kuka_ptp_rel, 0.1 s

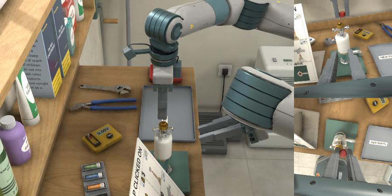R joints 105 2 -86 60 -79 101 -129, 681 50 1078, 0 -1 -100, 15 -99 1, 19. L joints 114 5 -119 137 46 -107 144, 565 44 1010, 90 14 -42, 16 -99 0, 26. Torso joints 642. Base. Camera 554 853 1775, 16 -76 -62, -98 -20 -1

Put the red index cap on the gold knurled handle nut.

R: PTP_REL {A1 -0.11, A2 0.04, A3 -0.01, A4 0.38, A5 -0.05, A6 -0.12, A7 0.32}
R: GRIP(0.4)
